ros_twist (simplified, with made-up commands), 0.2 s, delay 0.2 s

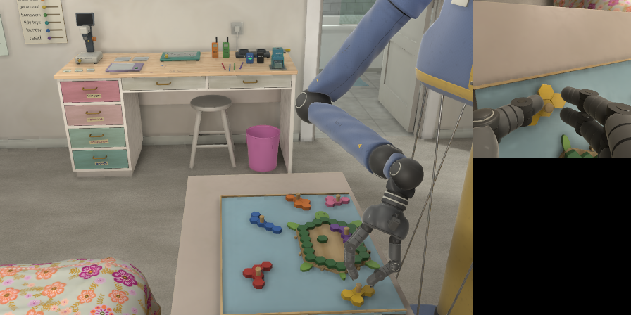R 495 144 74, 51 23 -83, 75 -59 30, 22, tips 0 -23 177, 15 21 178, -15 22 179. Camera 1095 912 833, -31 -85 -43, -94 35 -1

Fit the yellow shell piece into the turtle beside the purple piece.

twist: {linear: {x: 0.009, y: 0.005, z: -0.042}, angular: {x: 0.00, y: 0.00, z: 0.00}}
gripper: {position: 0.023}
thumb: {thumb_x: 0.000, thumb_y: 0.000, thumb_z: 0.000}
index: {index_x: 0.000, index_y: 0.000, index_z: 0.000}
middle: {middle_x: 0.000, middle_y: 0.000, middle_z: 0.000}
